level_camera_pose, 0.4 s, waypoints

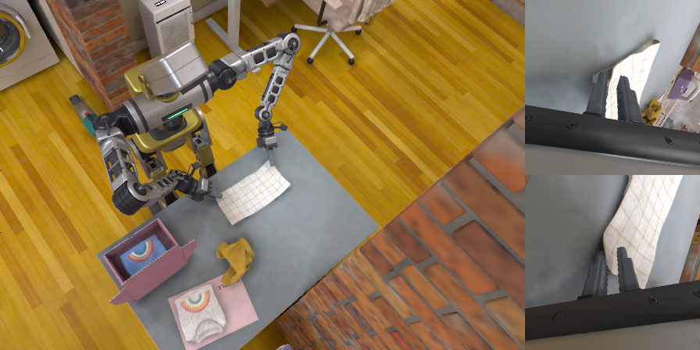R -53 1522 605, 75 66 -2, 66 -75 -3, 14. L 166 1522 764, 22 66 -72, 20 -75 -63, 14. Base. Camera 1546, 8 90 42, 100 -8 0
R487881401575566498566425497014 L541881441522566428520425437014 B500500500

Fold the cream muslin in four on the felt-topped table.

R481876401575566498566425498014 L546878447513570429513428432014
